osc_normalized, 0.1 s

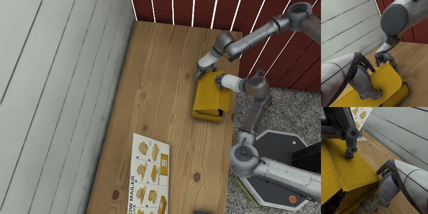R 623 -327 72, -10 18 -98, 87 49 0, 59, tips 10 0 134, 16 102 136, 7 47 80, -11 44 72. L 532 -256 157, 17 -19 -97, -96 20 -20, 37, tips 13 -14 134, 16 -87 135, 7 -47 79, -11 -43 70. Base. Camera 659 328 1388, 13 -31 -94, -98 -18 -7

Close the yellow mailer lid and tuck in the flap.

[0.000, 0.000, 0.000, 0.000, 0.000, 0.000, -0.13, 0.000, 0.000, 0.000, 0.000, 0.000, 0.000, 0.000, 0.000, 0.000, 0.000, 0.000, 0.000, 0.021, 0.000, -0.024, -0.029, -0.097, -0.016, 0.27, 0.000, 0.000, 0.000, 0.000, 0.000, 0.000, 0.000, 0.000, 0.000, 0.000, 0.000, 0.000, 0.000, 0.000, 0.000]
